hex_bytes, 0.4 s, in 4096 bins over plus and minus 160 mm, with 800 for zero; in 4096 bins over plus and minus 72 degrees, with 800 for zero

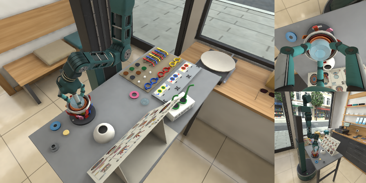R -293 631 492, 0 100 0, 100 0 7, 58, tips 0 -37 152, 32 18 152, -32 19 152. Base. Camera 759, 1 75 66, 100 -1 0

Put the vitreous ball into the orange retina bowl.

7FD800874800800800B5E800800800800800800800800800800800800
